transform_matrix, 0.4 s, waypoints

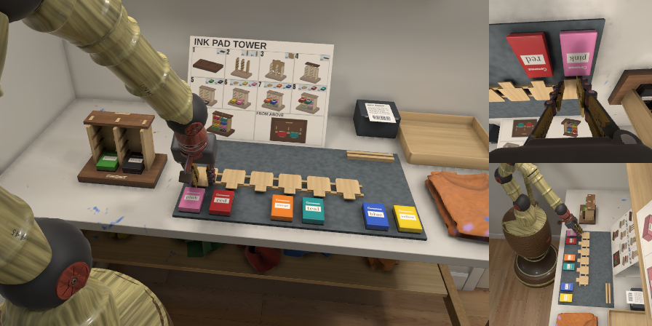R 486 13 38, 42 15 -90, -34 94 0, 27. Base. Camera -203 -417 662, 74 34 -58, 43 -90 3
matrix: -0.843 -0.339 0.417 0.486 -0.303 0.941 0.151 0.013 -0.443 0.001 -0.896 0.038; gripper: 0.027
base: 0.000 0.000 0.000

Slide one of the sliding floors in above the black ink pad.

matrix: -0.844 -0.339 0.417 0.471 -0.303 0.941 0.151 0.029 -0.443 0.001 -0.897 0.064; gripper: 0.017
